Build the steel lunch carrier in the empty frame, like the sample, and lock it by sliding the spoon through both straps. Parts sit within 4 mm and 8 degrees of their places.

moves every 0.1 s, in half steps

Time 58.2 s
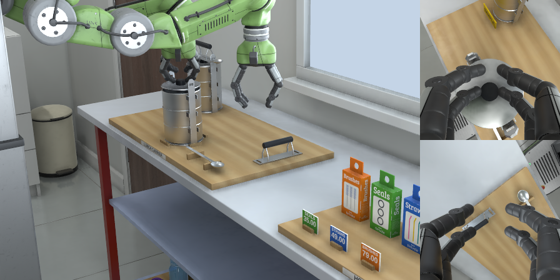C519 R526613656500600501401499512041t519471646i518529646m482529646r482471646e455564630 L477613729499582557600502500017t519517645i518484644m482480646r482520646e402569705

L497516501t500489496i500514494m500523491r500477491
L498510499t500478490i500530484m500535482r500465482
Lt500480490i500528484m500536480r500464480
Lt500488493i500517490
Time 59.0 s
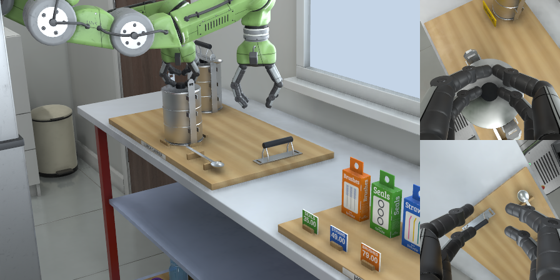C519 R526613656499600501401499512041t519471646i518529646m482529646r482471646e455564630 L477615729499582557600502499000t519510642i518494641m482481646r482519646e402570705

Lt500524504i500473506m500490500r500510500
Lt500524504i500471506m500485501r500515501
Li500480503m500484501r500516501
Lt500506501m500490501r500510501
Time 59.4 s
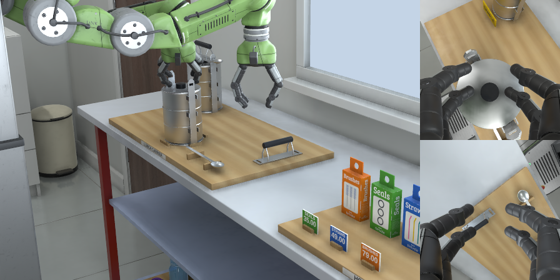C519 R526613656499600501401499512041t519471646i518529646m482529646r482471646e455564630 L477615729499582557600502499051t519534646i518467647m482469647r482530646e402570705

Li500497500m500497500r500506501
Lt500499500r500504501
R500502504499504497500 Li500501500
R503510514495512492500
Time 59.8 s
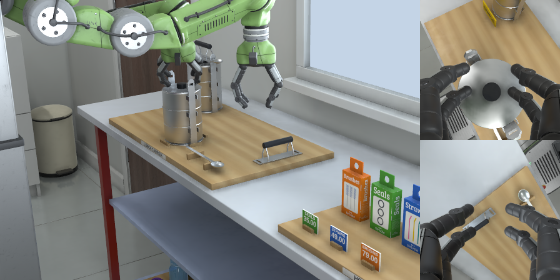C519 R526614657501600500401501514041t519471646i518529646m482529646r482471646e455564630 L477615729499582557600502499054t519535647i518465647m482466647r482535647e402570705

R506518525493520489500 L499484502
R509524534491526485500 L500456504t500499500r500501500
R510528537488530481500 L506438520499502497500r500499500
R509530539488530481500 L517440548497504493500r500498500
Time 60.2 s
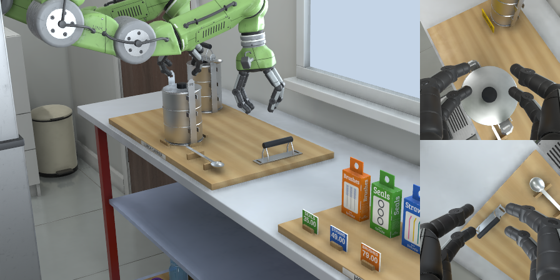C519 R529619663511599491406513532041t519471646i518529646m482529646r482471646e455569633 L479606732501583556600500498053t519534647i518465647m482466647r482536647e402567705

R510530537488530481500 L525452574496506491500
R512530538488532481500 L525462589496508488500
R514530539488532481500 L514476596497508486500
R511530540488532481500 L498490598497510486500
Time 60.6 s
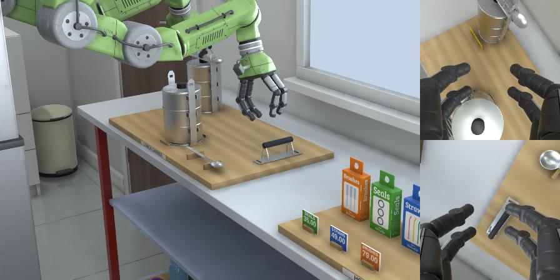C519 R533626671520596479418529550041t519471646i518529646m482529646r482471646e457572639 L484600750511584553599492493053t519534647i518466647m482466647r482535647e403567709

R511530540488532481500 L479506598497510486500
R510530537491532480500 L467518595497508486500
R510530537491532480500 L462524592497508486500
R512532538488532481500 L462526592497508486500
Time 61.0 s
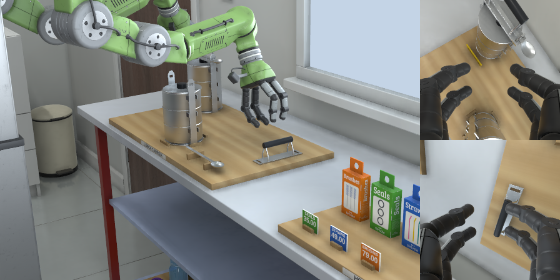C519 R535632679526590465437543564041t519471646i518529646m482529646r482471646e461574647 L478604770522585549598482487053t519534647i518466647m482466647r482535647e396572712

R515530537488530481500 L462526592498508487500
R514528535490528482500 L463526590498508487500
R510524530492524486500 L464526588498508487500
R506516520495518490500 L464524588498508487500
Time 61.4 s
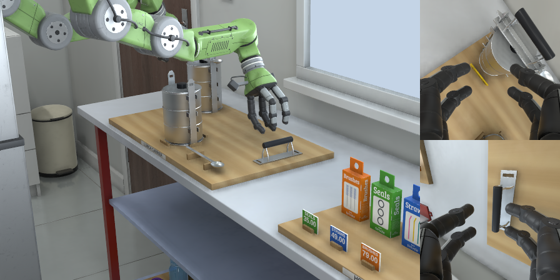C519 R538638686528584453455555571041t519471646i518529646m482529646r482471646e468572659 L471610790532583545595473482053t519534647i518466647m482466647r482535647e392576714

R503508511497510493500 L467520576497506489500
L473516559498506492500
L482510533499504494500
L492502514
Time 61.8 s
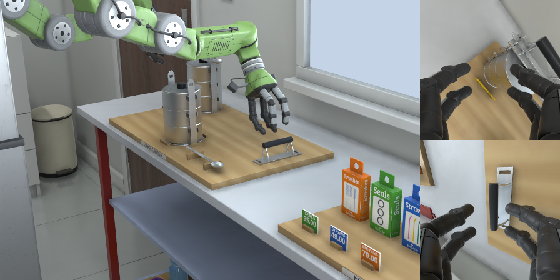C519 R539639687528583451459556572041t519471646i518529646m482529646r482471646e469571662 L467613801538582542592468479053t519534647i518466647m482466647r482535647e393577717

hold
hold
hold
hold
hold
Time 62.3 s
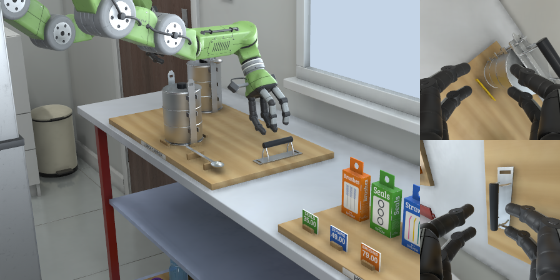C519 R539639687528583452458556572041t519471646i518529646m482529646r482471646e469571661 L467613801538582542592468479053t519534647i518466647m482466647r482535647e393577718

R499498494 L500498496
hold
L500498496
hold
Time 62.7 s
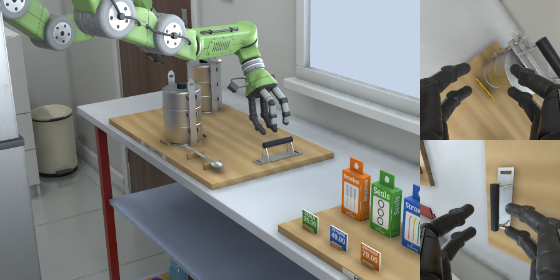C519 R539639686528583452458556572041t519471646i518529646m482529646r482471646e469571661 L467613801538582542592468479053t519534647i518466647m482466647r482535647e393577718

hold
R501512494e507488504 Le500488500
R505526489e510492504
R507534485e511502502 Le502494501
